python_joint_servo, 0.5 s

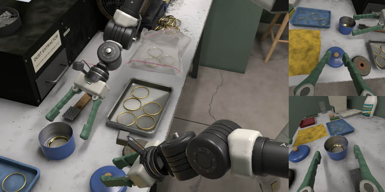R joints -43 137 26 87 26 -7 -73, 805 -332 53, 77 45 -46, 50 -86 0, 118. L joints 131 5 -116 74 -24 -1 109, 752 -111 74, 39 -57 -72, -82 -57 0, 41. Torso joints 306. Camera 895 317 751, -34 -64 -68, -89 46 1
right.servo_j([-0.745, 2.395, 0.455, 1.510, 0.452, -0.128, -1.275])
right.gripper.move(0.118)
left.servo_j([2.285, 0.091, -2.026, 1.296, -0.426, -0.026, 1.905])
left.gripper.move(0.041)
torso.move(0.306)

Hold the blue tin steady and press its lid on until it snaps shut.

right.servo_j([-0.881, 2.470, 0.556, 1.349, 0.433, -0.106, -1.248])
left.servo_j([2.222, 0.018, -2.039, 1.161, -0.401, 0.002, 1.873])
